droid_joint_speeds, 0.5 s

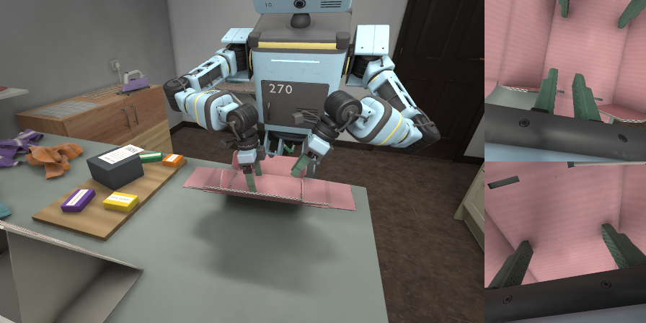R joints 94 26 -85 95 79 -78 154, 480 -50 866, -2 20 -98, -100 -8 0, 90. L joints 73 30 -50 107 67 -87 -27, 496 72 935, 15 -45 -88, -99 -8 -12, 21. Torso joints 444. Base. Camera 1114 113 1305, -83 -27 -49, -31 95 -1

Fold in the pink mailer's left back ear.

[0.00, 0.00, 0.00, 0.00, 0.00, 0.00, 0.00, 0.18, 0.02, -0.18, -0.30, -0.16, -0.17, -0.26, 0.18, 0.19, 0.000, 0.000, 0.000, 0.000]
